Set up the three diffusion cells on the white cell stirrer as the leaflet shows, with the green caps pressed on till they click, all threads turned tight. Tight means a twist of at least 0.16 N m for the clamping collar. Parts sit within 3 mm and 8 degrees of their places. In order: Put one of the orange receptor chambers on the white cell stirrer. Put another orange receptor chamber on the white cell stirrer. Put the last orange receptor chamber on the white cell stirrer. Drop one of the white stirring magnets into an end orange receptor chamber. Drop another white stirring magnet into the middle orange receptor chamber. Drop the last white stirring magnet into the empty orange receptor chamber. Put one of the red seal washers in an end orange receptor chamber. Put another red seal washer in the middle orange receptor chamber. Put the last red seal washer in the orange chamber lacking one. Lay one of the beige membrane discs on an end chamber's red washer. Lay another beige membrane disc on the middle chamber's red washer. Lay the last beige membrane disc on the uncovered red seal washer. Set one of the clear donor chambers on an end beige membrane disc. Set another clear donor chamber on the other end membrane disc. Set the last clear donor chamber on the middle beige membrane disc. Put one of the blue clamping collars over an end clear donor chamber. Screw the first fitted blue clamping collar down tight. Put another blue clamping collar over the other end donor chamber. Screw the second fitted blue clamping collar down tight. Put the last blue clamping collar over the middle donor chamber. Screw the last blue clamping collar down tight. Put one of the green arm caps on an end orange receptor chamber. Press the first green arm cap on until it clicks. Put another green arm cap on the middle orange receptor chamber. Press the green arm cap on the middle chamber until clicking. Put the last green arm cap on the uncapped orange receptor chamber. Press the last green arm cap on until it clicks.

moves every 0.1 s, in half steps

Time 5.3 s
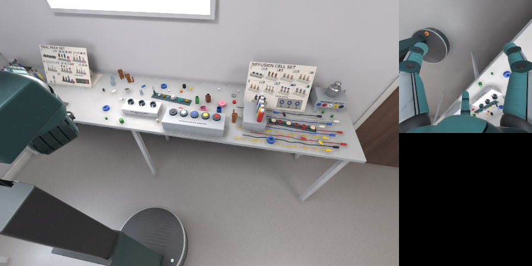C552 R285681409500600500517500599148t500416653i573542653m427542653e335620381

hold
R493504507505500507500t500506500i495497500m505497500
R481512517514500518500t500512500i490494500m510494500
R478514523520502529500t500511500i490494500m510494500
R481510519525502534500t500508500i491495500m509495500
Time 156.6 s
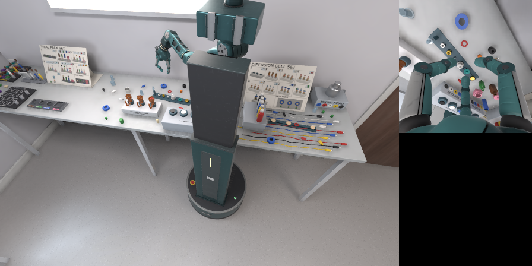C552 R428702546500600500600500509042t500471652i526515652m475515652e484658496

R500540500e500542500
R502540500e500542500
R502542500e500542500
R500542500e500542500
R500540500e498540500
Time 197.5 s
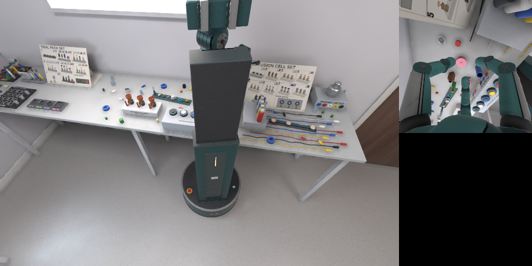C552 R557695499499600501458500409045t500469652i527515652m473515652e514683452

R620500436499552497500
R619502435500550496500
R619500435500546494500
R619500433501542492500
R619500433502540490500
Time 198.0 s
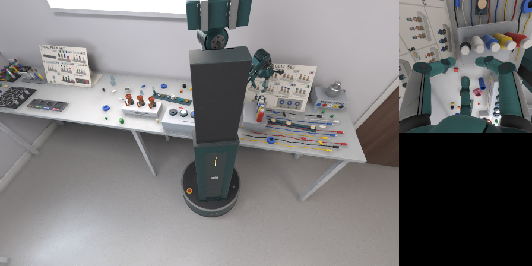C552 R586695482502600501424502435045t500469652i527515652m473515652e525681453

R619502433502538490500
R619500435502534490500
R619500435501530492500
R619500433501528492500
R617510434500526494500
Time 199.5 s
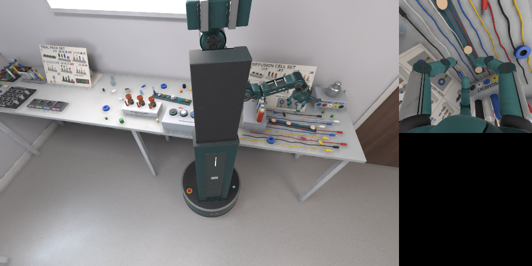C552 R635714455507600501403507475045t500469652i527515652m473515652e549672447

R502546501500502506500
R502590501500502511500
R500602500498502510500
R500584500500502506500
R500566500
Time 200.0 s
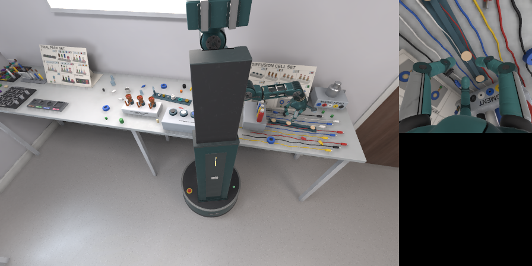C552 R635732455500600500403500476045t500469652i527515652m473515652e552670448

R498548499
R498526499
hold
hold
R500500500
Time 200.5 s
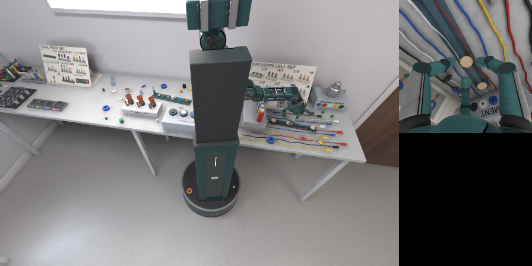C552 R635738455500600500403500477045t500469652i527515652m473515652e552670447

R500504500
R501516503499500502500
R500528504
R500530504
R499526502498500499500
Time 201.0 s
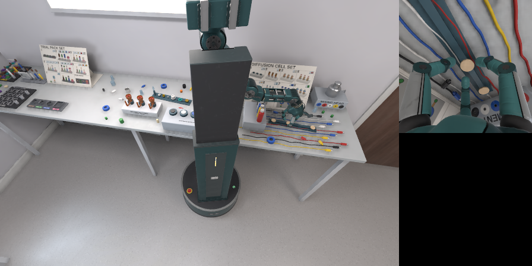C552 R635744455499600500403499477045t500469652i527515652m473515652e554668448

R500514500
R500506500
hold
hold
Rt500503500i498499500m502499500
Rt500505500i496497500m504498500
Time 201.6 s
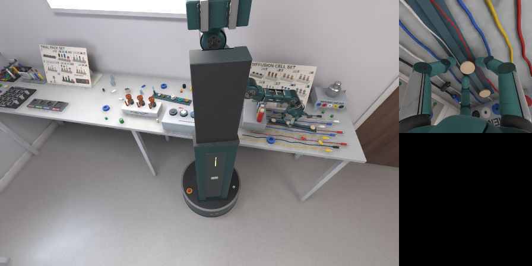C552 R635745455500600499403500477043t500471652i526515653m474515652e555668448

Rt500505500
Rt500505500i496497500m504498500
Rt500505500i496497500m504498500
Rt500505500i496497500m504498500
Rt500505500i495497500m504498500
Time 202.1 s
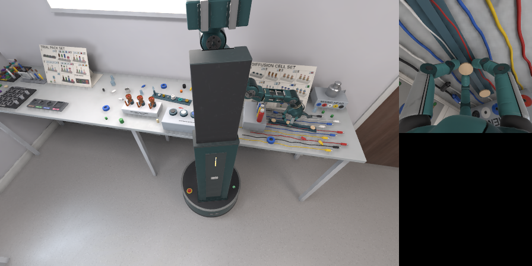C552 R635745455500600499403500477028t500479652i520511653m480512652e555668448

Rt500505500i495497500m504498500
Rt500501499i498499499m502499499
Rt500504497i494496496m506496497
Rt500505497i493496495m507496496
Ri493496497
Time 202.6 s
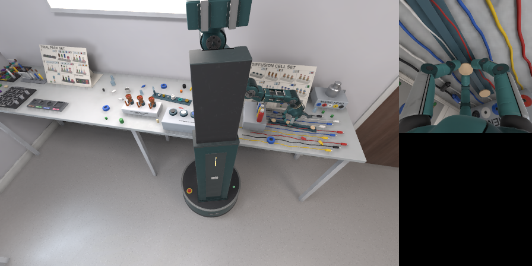C552 R635745455500600499403500477025t500480652i518511652m481511652e555668448

hold
hold
R500470500m506497498
R500440500
R500414500
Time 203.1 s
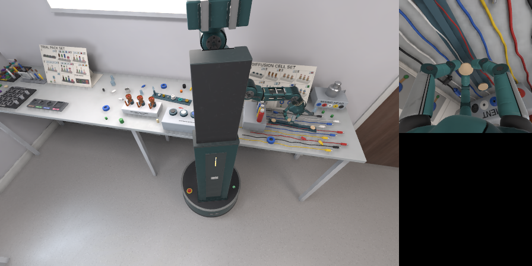C552 R635737455500600499403500477026t500480652i518511652m481511652e553669448

R498400499500498500500
R500384500500494500500
R497376501501490503500
R494370504501486503500
R485374509499482502500
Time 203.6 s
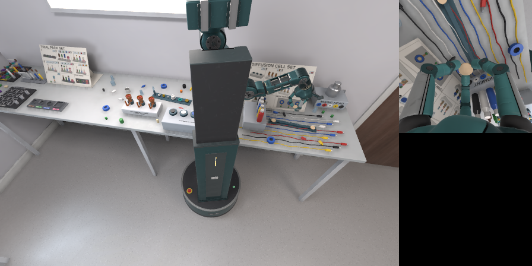C552 R634706456500600500405500469026t500480652i518511652m481511652e553669448

R454400526499478502500
R420432546499472502500
R396466561501468503500
R388488566501464503500
R383500568501462503500
